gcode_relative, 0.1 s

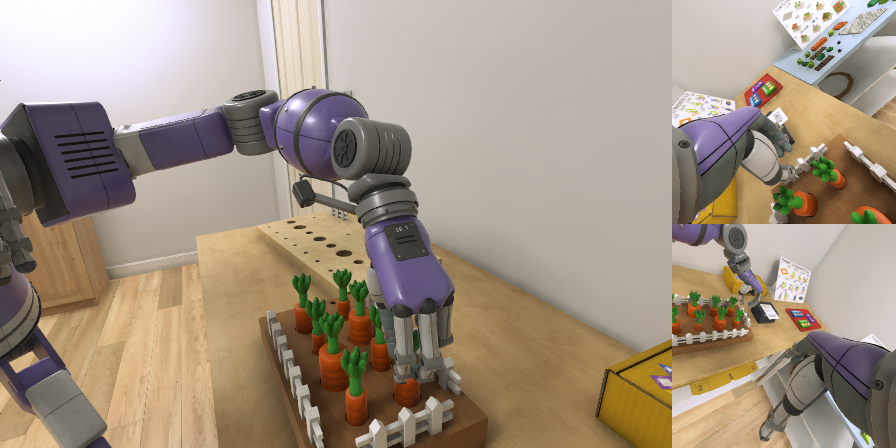R 355 16 282, 0 0 -100, 100 0 0, 96, tips 15 -12 123, 21 106 124, 4 106 125, -13 107 122. L 661 221 142, 3 2 -100, -74 67 -1, 18, tips 15 -30 124, 24 -63 125, 6 -64 125, -10 -40 66. Base. Camera 781 -59 391, -53 78 -32, 83 55 -5

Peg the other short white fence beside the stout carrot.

T2 G91 G1 X-11.8 Y15.2 Z7.8 A0.0 B0.0 C2.9 S18.5
